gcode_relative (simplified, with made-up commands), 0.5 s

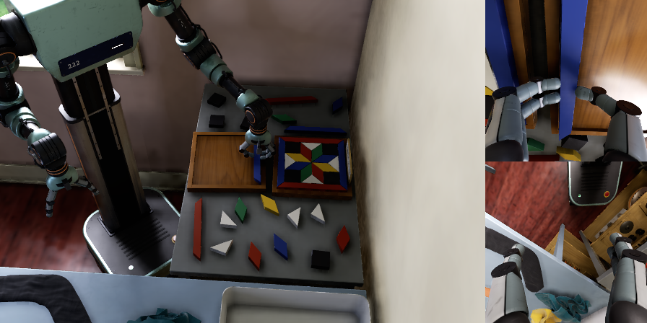R 262 -244 170, 0 0 -100, 0 100 0, 126, tips 0 -75 146, 12 74 147, -12 74 147. L 381 391 33, -3 3 -100, -62 -78 0, 19, tips 0 21 129, 12 -15 130, -12 -15 130. Base. Camera 1314 -383 1402, -52 40 -75, 61 79 -1

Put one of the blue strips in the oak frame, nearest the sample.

T2 G91 G1 X2.2 Y0.0 Z-6.0 A-1.4 B-1.6 C0.0 S4.0
